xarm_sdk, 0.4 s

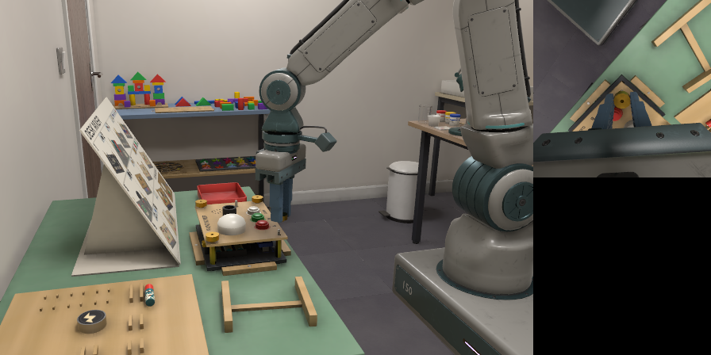R 397 -148 102, 1 0 -100, 68 73 0, 23. Base. Camera 640 666 423, -25 -93 -29, -97 26 0
arm.set_servo_cartesian([396.8, -147.9, 101.8, 179.8, 0.2, 136.8])
arm.set_gripper_position(179)
base.move(0.0, 0.0, 0.0)

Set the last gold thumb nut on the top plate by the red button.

arm.set_servo_cartesian([399.6, -151.4, 93.3, 179.8, 0.3, 136.8])
arm.set_gripper_position(1)
